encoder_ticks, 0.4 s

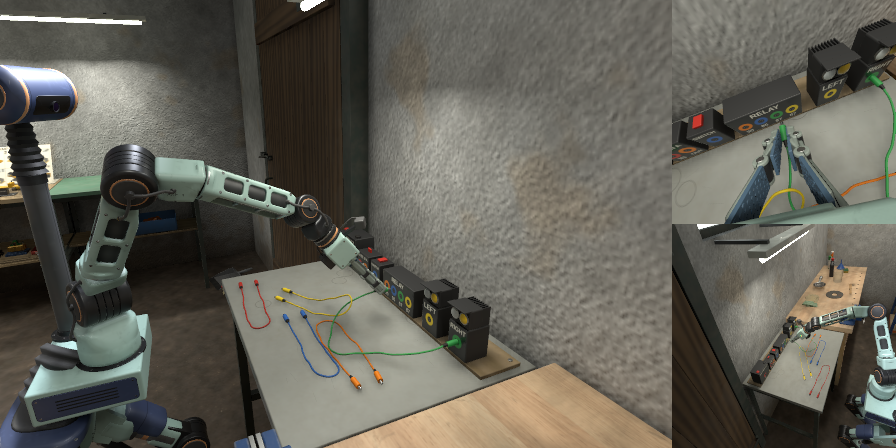R joints 61 33 63 102 -57 28 36, 667 -134 97, 65 -7 -76, -10 -99 0, 11. Torso joints 206. Base. Camera 249 -970 559, 33 89 -30, 93 -36 -3
2741,2419,2762,3206,1399,2371,2457,11,206,0,0,2048

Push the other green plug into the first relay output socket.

2788,2491,2826,3179,1427,2381,2307,0,206,0,0,2048
